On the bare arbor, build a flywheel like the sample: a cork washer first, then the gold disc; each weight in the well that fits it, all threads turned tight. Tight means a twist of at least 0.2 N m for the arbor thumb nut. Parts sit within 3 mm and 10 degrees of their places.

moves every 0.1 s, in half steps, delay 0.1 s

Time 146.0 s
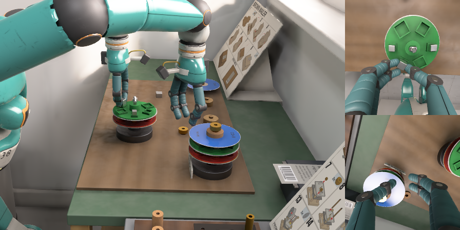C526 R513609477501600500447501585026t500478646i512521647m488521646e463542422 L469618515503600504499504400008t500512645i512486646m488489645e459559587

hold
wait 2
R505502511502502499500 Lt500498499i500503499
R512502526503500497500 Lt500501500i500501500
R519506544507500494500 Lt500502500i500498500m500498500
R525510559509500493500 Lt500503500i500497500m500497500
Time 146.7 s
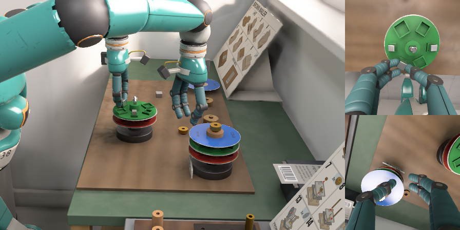C526 R514609479502600501447500585026t500478646i512521647m488521646e464543424 L469618515503600504499504400009t500513645i512485646m488489645e459559587

R530520568510500493500 Lt500503500i500496500m500495500
R531532570512500490500 L500496500t500506500i500495500m500494501
R529546565512500490500 L500484500i500497500m500494501
R524556555510500493500 L501472504t500504500i500499500
R518556541507500494500 L507472519500496500500m500497501
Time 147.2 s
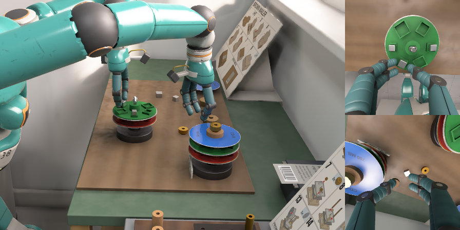C526 R523618498509599511447496585026t500478646i512521647m488521646e466555439 L469616515503600504499504400021t500520646i512480646m488483646e459558588

R512548526 L515478537500492500500
R506536513501500498500 L524490562498488501500
R502524506 L530504583499484502500m500499500e435504558
R500512500 L533518594499480502500e429508558
L536524596498478501500e429508551
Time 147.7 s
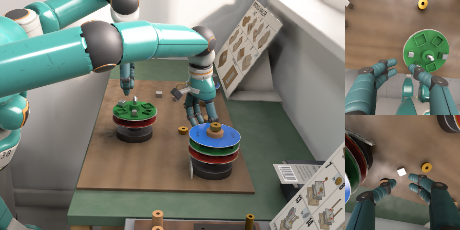C526 R525628503512598513447495584026t500478646i512521647m488521646e467560442 L474612528502600503508503400023t500521646i512480646m488481646e449558597

L538528595498480501500
L536530596500480500500
L536532596500480500500
L536532596498480501500
L535532594498480499500
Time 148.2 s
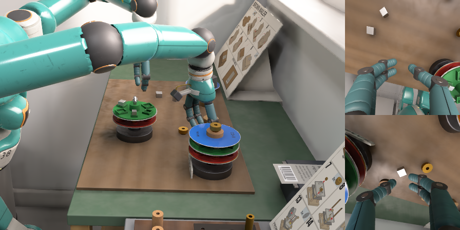C526 R525628503512598513447495584026t500478646i512521647m488521646e467560442 L484621557500600501529501404024t500521646i512480646m488480646e430561609

L534532590498482499500
L530526577500484500500
L524522562500486500500
L516514541
L510510526500494500500
